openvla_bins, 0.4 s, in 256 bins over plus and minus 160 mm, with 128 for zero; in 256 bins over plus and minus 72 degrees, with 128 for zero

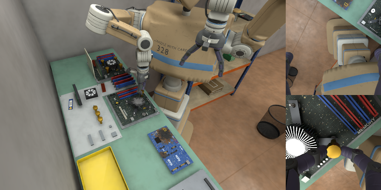R -6 -22 945, -3 70 71, 34 -66 67, 16, tips 0 -16 144, 0 17 145. L 220 -104 631, -3 70 71, -89 -34 30, 126, tips 0 75 146, 0 -74 147. Base. Camera 719, 3 -70 -71

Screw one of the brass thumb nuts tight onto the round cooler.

128 128 128 124 193 193 3 128 128 128 128 128 128 128 128 128 128 128 128 255 128 128 128 128 128 128 128 128 128
